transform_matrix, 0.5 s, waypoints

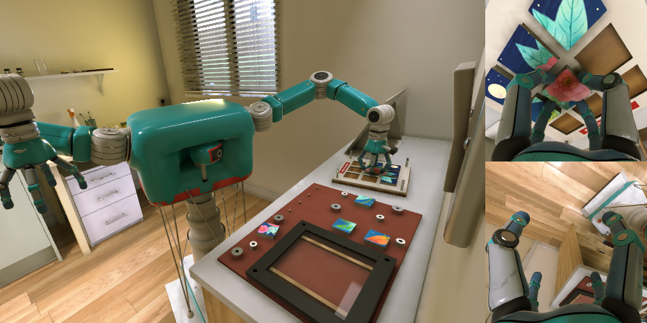R 272 -410 233, 0 0 -100, 0 100 0, 120, tips 0 -67 123, 66 0 123, 0 66 123, -66 0 123. L 363 599 33, 0 0 -100, 44 -90 0, 45, tips 0 30 123, 29 0 122, 0 -29 123, -30 0 123. Base. Camera 899 -249 472, -82 42 -38, 49 87 -8
right matrix: -1.000 0.000 -0.001 0.272 0.000 1.000 0.005 -0.410 0.001 0.005 -1.000 0.233; gripper: 0.120; thumb: 0.000 -0.067 0.123; index: 0.066 0.000 0.123; middle: 0.000 0.066 0.123; ring: -0.066 0.000 0.123
left matrix: 0.898 0.440 0.004 0.363 0.440 -0.898 0.002 0.599 0.005 0.001 -1.000 0.033; gripper: 0.045; thumb: 0.000 0.030 0.123; index: 0.029 0.000 0.122; middle: 0.000 -0.029 0.123; ring: -0.030 0.000 0.123
base: 0.000 0.000 0.000

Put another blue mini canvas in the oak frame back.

right matrix: -1.000 0.000 -0.001 0.272 0.000 1.000 0.000 -0.410 0.001 0.000 -1.000 0.233; index: 0.066 0.000 0.124; middle: 0.000 0.066 0.124; ring: -0.066 0.000 0.124
left matrix: 0.901 0.434 0.004 0.356 0.434 -0.901 0.001 0.595 0.004 0.000 -1.000 0.029; gripper: 0.031; thumb: 0.000 0.019 0.119; index: 0.013 0.000 0.117; middle: 0.000 -0.013 0.117; ring: -0.014 0.000 0.117
base: 0.000 0.000 -0.001
